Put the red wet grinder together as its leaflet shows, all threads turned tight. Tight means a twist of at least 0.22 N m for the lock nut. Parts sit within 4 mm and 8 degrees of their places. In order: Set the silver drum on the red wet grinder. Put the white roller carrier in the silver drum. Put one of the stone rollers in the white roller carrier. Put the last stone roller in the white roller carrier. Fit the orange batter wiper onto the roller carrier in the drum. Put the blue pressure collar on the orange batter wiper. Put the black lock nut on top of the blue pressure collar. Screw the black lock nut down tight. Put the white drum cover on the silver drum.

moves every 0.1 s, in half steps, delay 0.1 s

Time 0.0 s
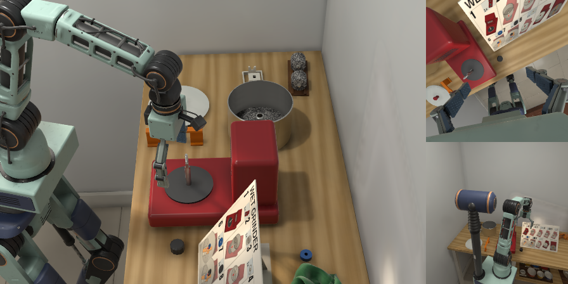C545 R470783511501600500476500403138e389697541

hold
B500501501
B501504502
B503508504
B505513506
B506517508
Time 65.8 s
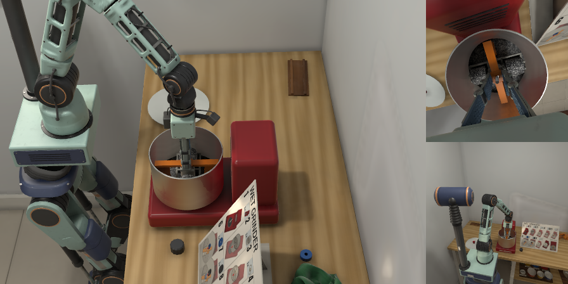C545 R475822552500600500502500400028e414698584

hold
R500488500
R500468500
R510444494500500500512
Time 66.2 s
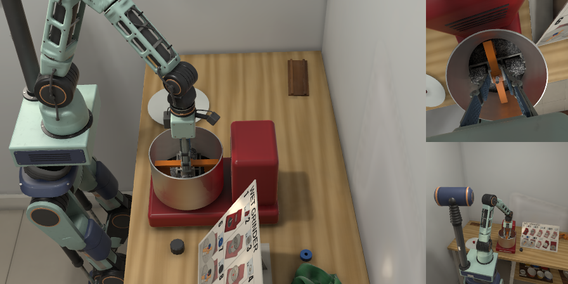C545 R475821552500600500502500400040e414698585

R524424487
R545420478501490502500
R561430470500472506500
R576444461498458510500e573526496
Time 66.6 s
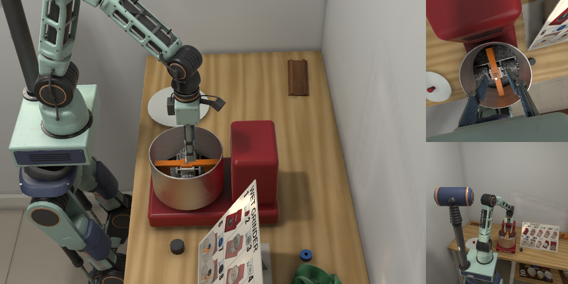C545 R480807549500600500505500400052e411697585

R585456457497450512500
R591468457497446512500
R592478455495442513500
R594486453491438512500
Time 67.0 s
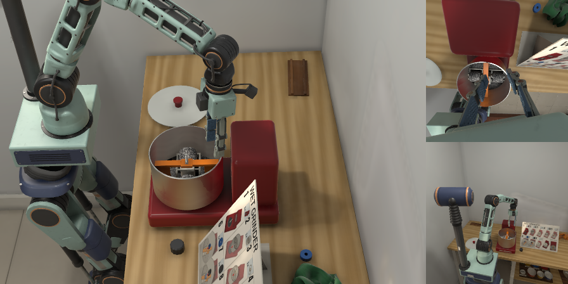C545 R497796541492600497539500408052e428704582

R598492454489434510500
R597502456489434510500
R596510454487434509500
R596522456488434507500
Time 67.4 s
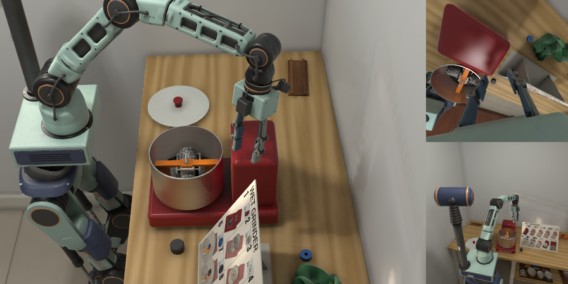C545 R518793531487598485576500435052e447718576

R593536457486434505500
R587550456485434502500
R580562452485436501500
R566572448486440499500
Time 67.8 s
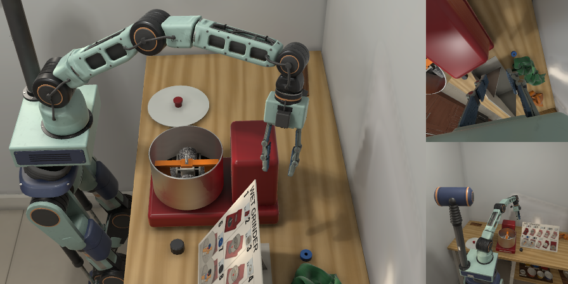C545 R537800522493595471598501478052e460734572

R555578446486446497500
R543582445490454498500
R534590445492464498500
R527598449495476497500
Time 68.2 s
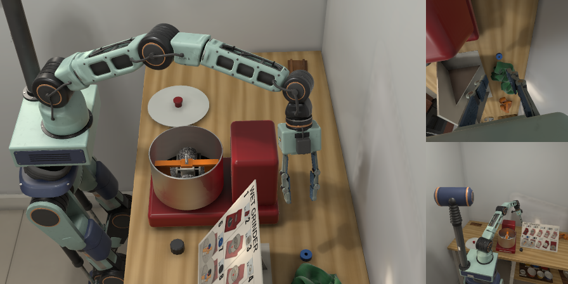C545 R549815511506593463599500517052e463742567

R518600459
R512600468
R507594479
R505580489
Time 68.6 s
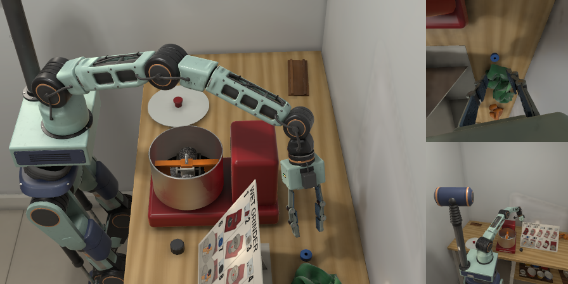C545 R553836501511592462596500527052e467753562

R501558496
R500534498
R500514500
hold
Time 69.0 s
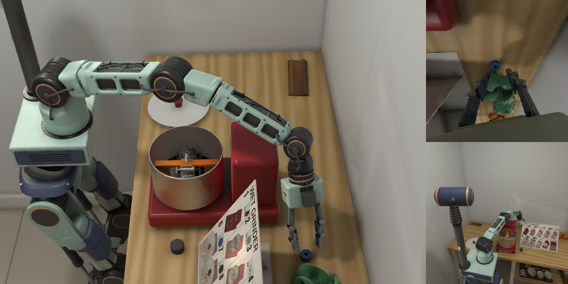C545 R554849500511592461596499527052e469760560

hold
hold
R498518500
R498536501
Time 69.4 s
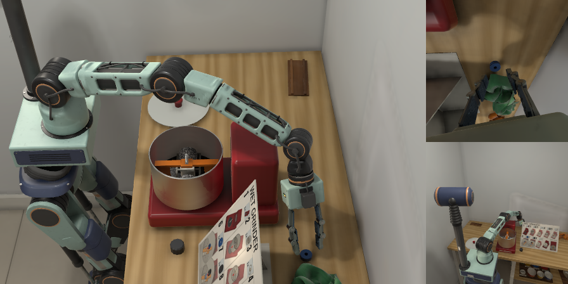C545 R554849500512591461596499527052e469761560

R500540502
R502528500
R500516500
hold
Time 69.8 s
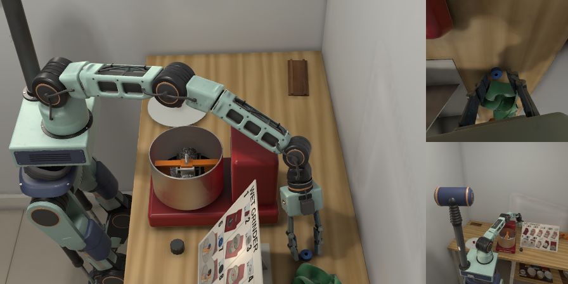C545 R554857500511592461596499527052e470764560

hold
R500498500500500500460
R500500500500500500460
R500500500500500500460
R500500500500500500460
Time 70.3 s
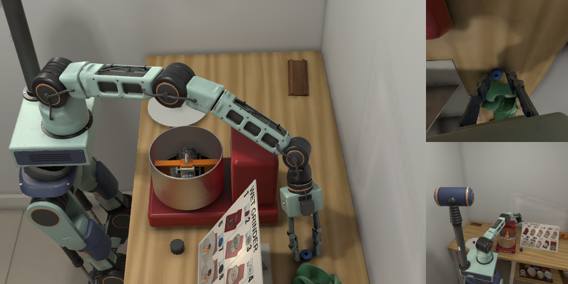C545 R554857500512592461596499527033e470765560

R500500500500500500467
hold
hold
hold
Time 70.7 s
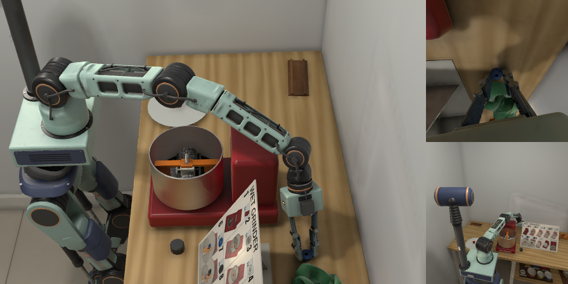C545 R554857500512592461596499527029e470765560

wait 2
R500478500
R500452500500502500500
R497422503500506500500
R494406509500512500500e493456519
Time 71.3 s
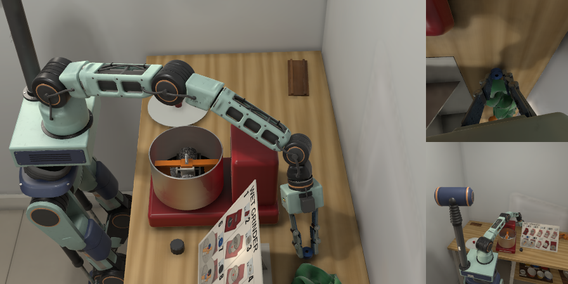C545 R554852500512591461596499526029e469762560

R490398516500514500500
R485396525500516502500
R478400530500518502500
R474404537500518500500
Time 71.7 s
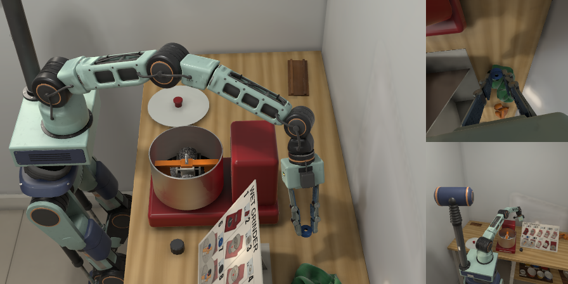C545 R552831503508591460599499517029e467751565

R467408543500518500500
R461412548501520502500
R454418552501520502500
R447426557500520502500
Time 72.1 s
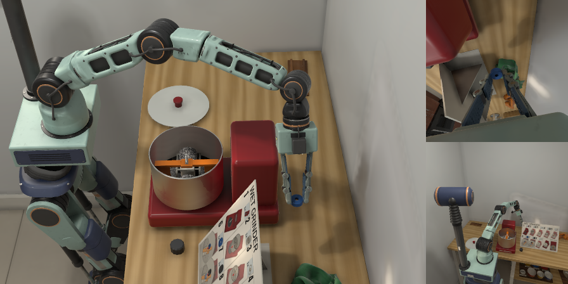C545 R545811512503591460600498503029e462737572

R436434558500522502500
R430442559500522502500
R422454555501520502500
R414462555501522502500
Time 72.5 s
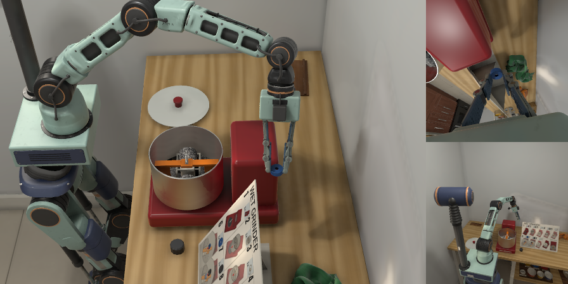C545 R532796524496591459599499488029e452722581

R408474553501522502500
R407484549501520502500
R404494548501520502500
R400502545500520502500
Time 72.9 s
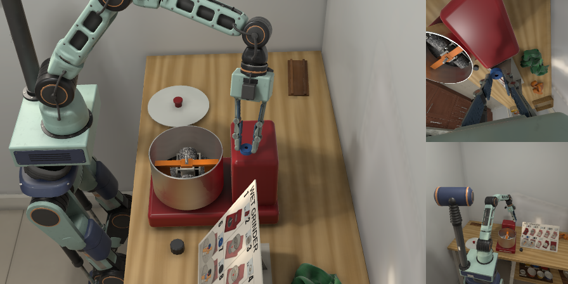C545 R512790536490592461596499474029e437709588

R401512543500520502500
R403520544501518502500
R405532542501516502500
R412542538501516502500
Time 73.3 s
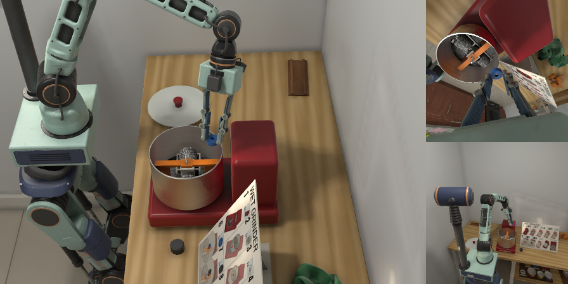C545 R491792545485592463592499461029e421700591

R435552529501512502500
R455560522502510500500
R477552511
R491538504
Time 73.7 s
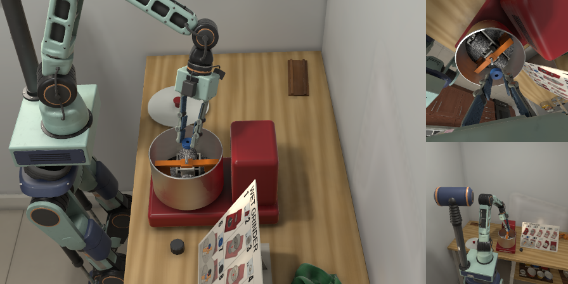C545 R476803552481592464588499452029e413698591

R500520500
R502506500500500500500
hold
hold
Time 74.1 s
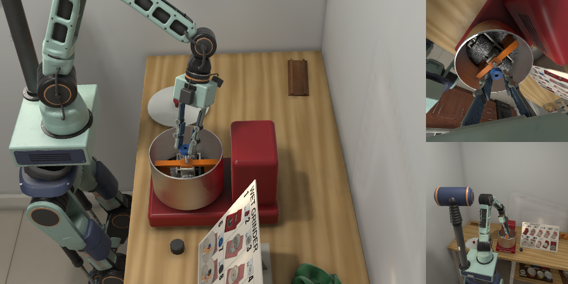C545 R475808552481592465587500451029e415698592

R500510500
R500518500
R500522500
R500524500
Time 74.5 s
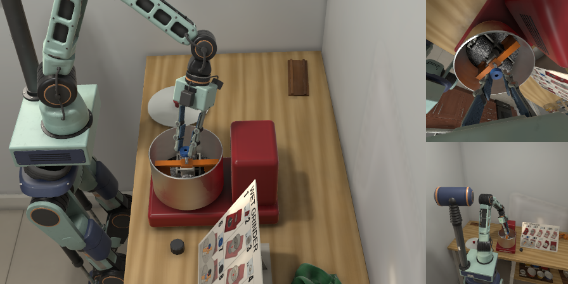C545 R475810552481592465587500451029e416699592

R500530500
R500532500
R500528500
R500522500
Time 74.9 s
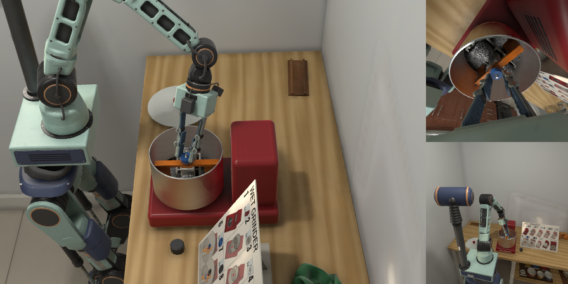C545 R475817552481592465587500451029e420700592

R500512500
hold
hold
hold
R500500500500500500515
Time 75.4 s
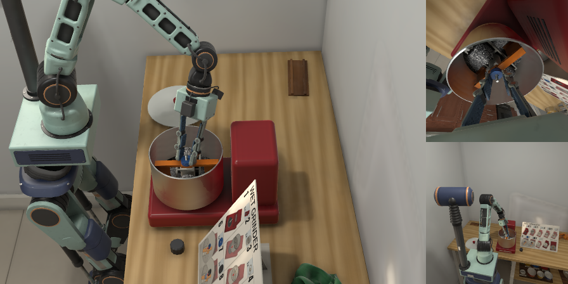C545 R475819552481592465587500451029e422701593

hold
hold
hold
hold
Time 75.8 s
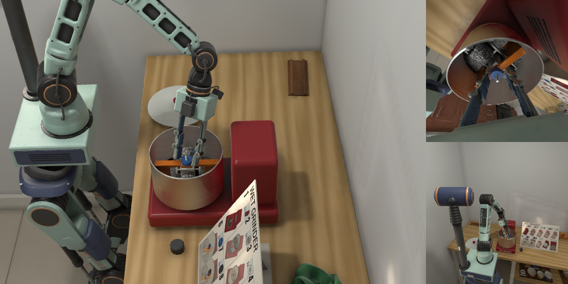C545 R475819552481592465587500451044e422701593

hold
R500488500
R500466500
R495446486502500499514
R486432464507500498500
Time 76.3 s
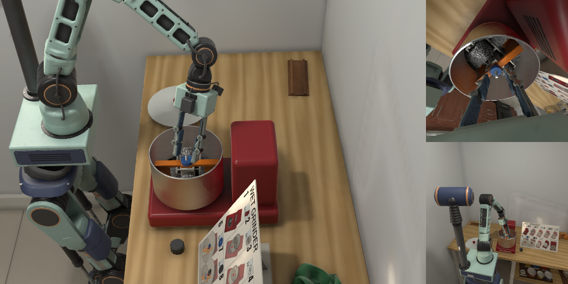C545 R475814552481592465588500452044e419700592

R477434436510500494500
R472450415512500493500
R473478403514500493500
R478502398514500493500
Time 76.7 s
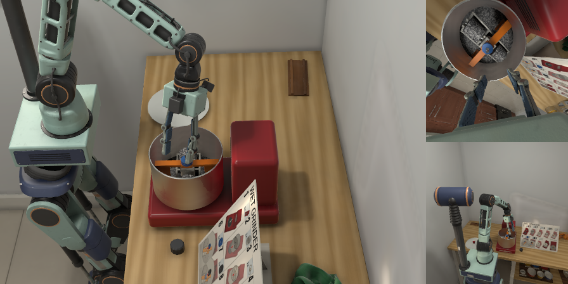C545 R470802538485595473588499452058e409697587

R481528403515500491500
R487552412515500491500e548518471
R494574426515500491500
R498590442515500491500
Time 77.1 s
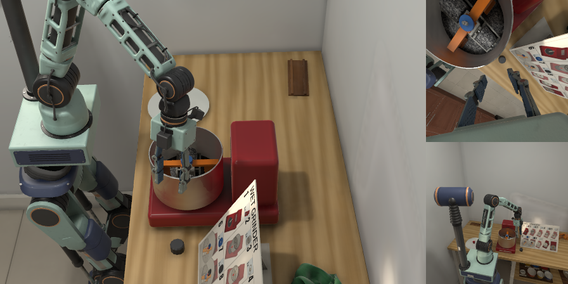C545 R467810517491598484587500451058e414699581

R502598457513500491500
R505602470513500491500
R507602481513500491500
R505598487510500492500
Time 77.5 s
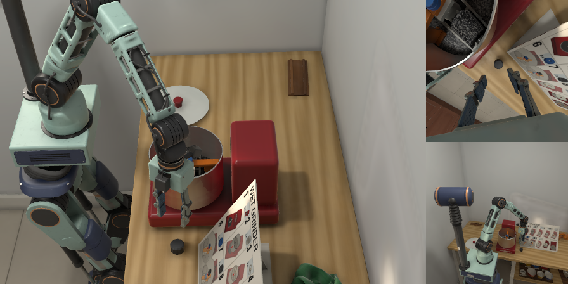C545 R467831508497600495587501451058e428706569

R501582494506500493500
R502558500503498497500
R501534502
R500514500500500498500
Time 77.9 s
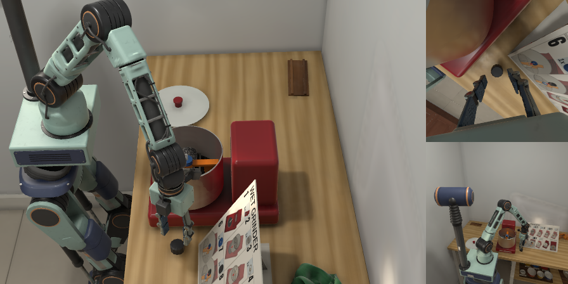C545 R468847507500600500587500452058e434714559

R500502500
hold
hold
R500514500
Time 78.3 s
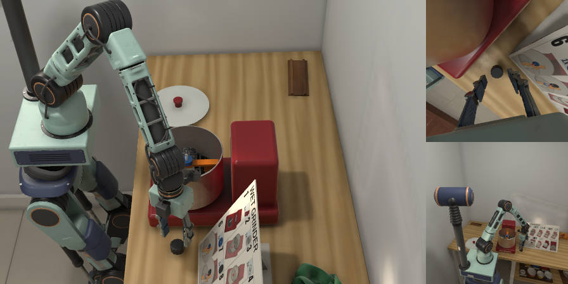C545 R468848507501600500587499451058e434714558

R500530500e520516495
R500538502e523520491
R501536502e517518488
R498530500e512516486
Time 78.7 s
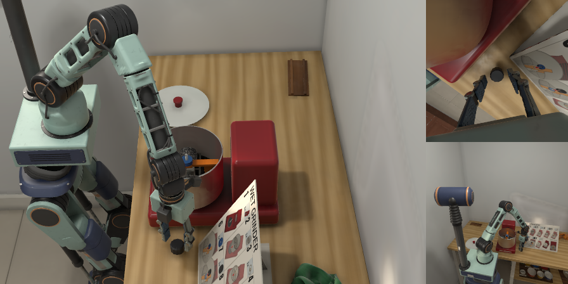C545 R468854507501600500587499451058e438717556

R500522498e507512489
R500510500
hold
hold
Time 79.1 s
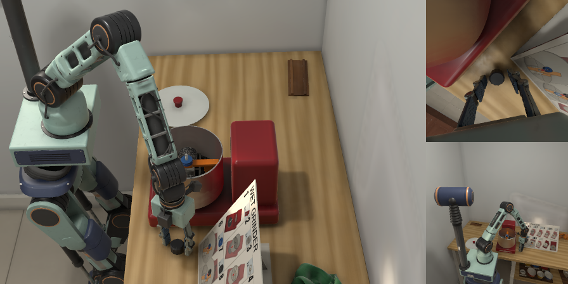C545 R468858507501600500587499451058e439720554

hold
R500500500500500500460
R500500500500500500460
R500500500500500500460
R500500500500500500460
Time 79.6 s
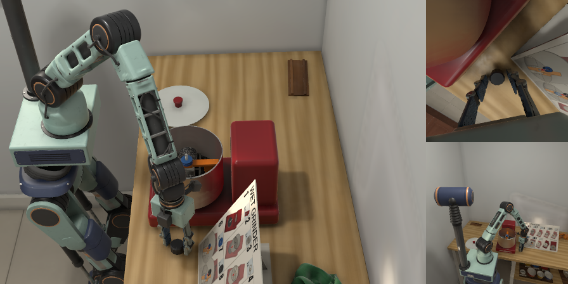C545 R468858507501600500587499451048e439720554

R500500500500500500463
hold
hold
hold
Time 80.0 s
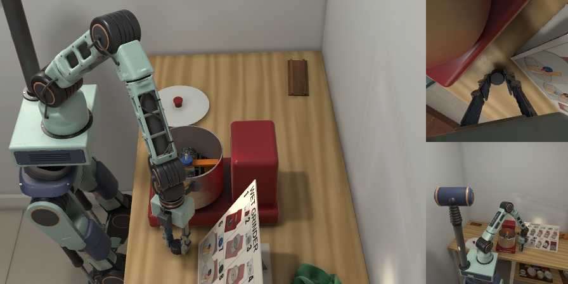C545 R468858507501600500587499451036e439720554

hold
hold
R500478500
R500452500500496500500
R500424502500490500500
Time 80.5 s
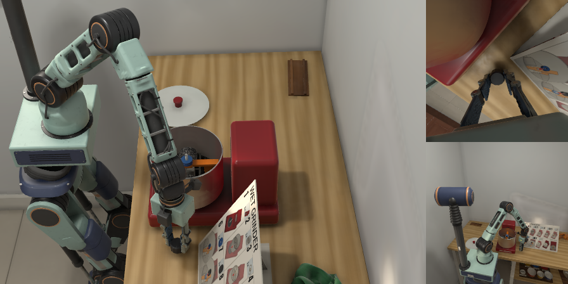C545 R468854507501600500587499452036e438719555

R501408504500484500500
R502398507500478502500
R501394511501474502500
R502394517502472500500
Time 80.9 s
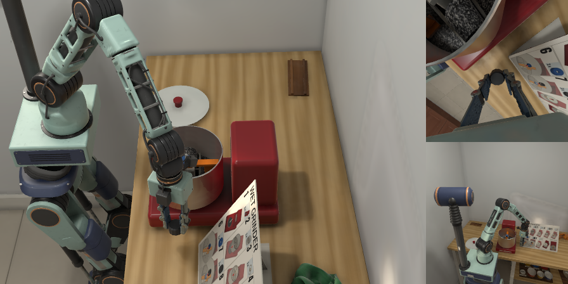C545 R468834508501600499593499464036e429709562

R504396524502470500500
R506400534500470500500
R508406543500470500500
R510414560501470502500
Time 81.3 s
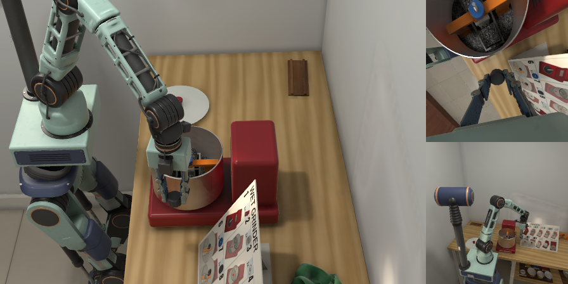C545 R469812514501600499599499485036e417701570

R512426575501470502500
R516446586502470500500
R517462597502470500500
R516488601502474500500
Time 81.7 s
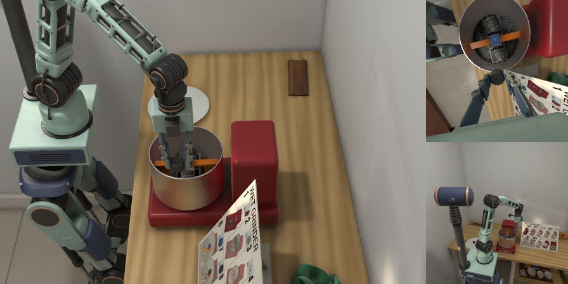C545 R471797531501600500600499508036e406697579

R517512599500476500500
R512538577500480500500
R510552552502484500500
R505550528
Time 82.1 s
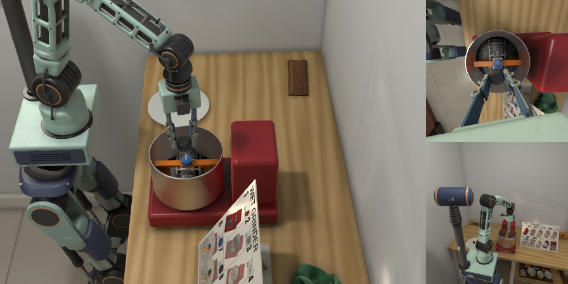C545 R474802550500600499597500525036e401695583

R502538509
R498520500500498498500
hold
hold
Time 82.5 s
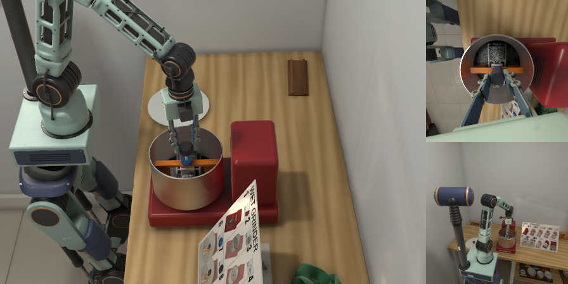C545 R475808552501600500596499528036e404696583

hold
R500510500
R500520500
R500524500
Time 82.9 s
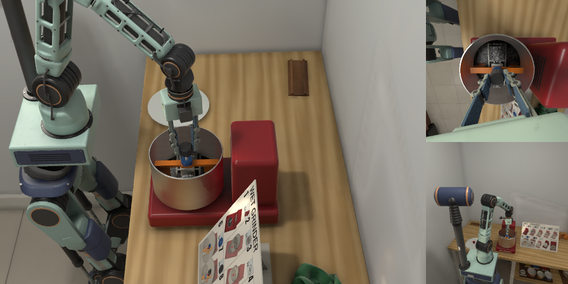C545 R474810552501600500596499528036e404696583

R500522500
R500520500
R500518500
hold
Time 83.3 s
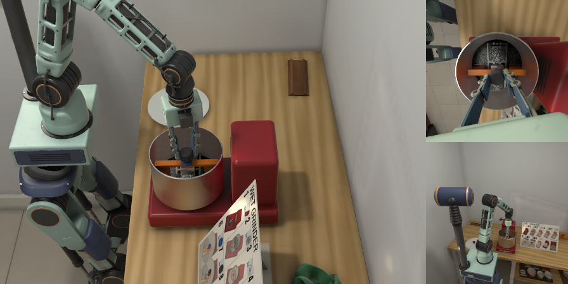C545 R475814552501600500596499528036e407696582

hold
R502504500500546500500
R502504500500592500500
R500504500500610500500
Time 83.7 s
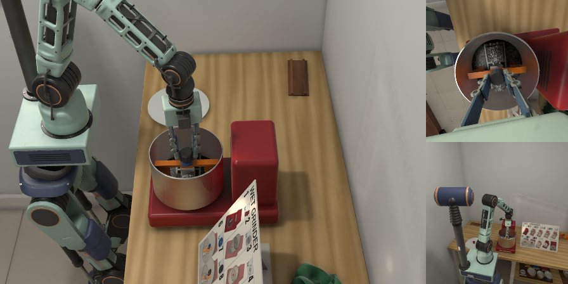C545 R475815552501600500600499505036e408697582

R500504500500610500500
R500504500500610500500
R500504500500614500500
R500504500500612500500
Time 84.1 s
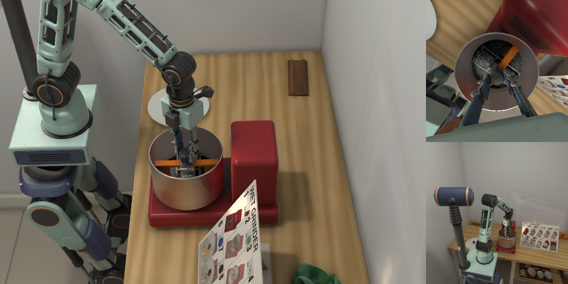C545 R475815552501600500573499431036e408697583

R500504502500612500500
R498504501500610500500
R498504501500612500500
R498504501500612500500
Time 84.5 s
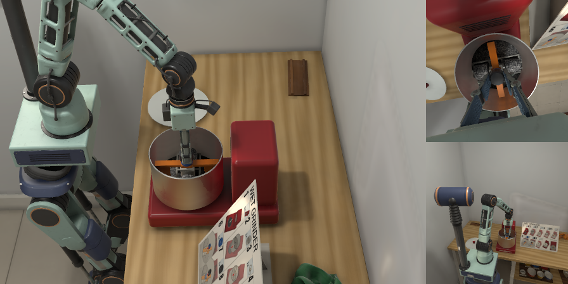C545 R475815552501600500499500400036e409697584

R498504501500614500500
R499504504500612500500
R499504504502610500500
R499504504502612500500e507502512
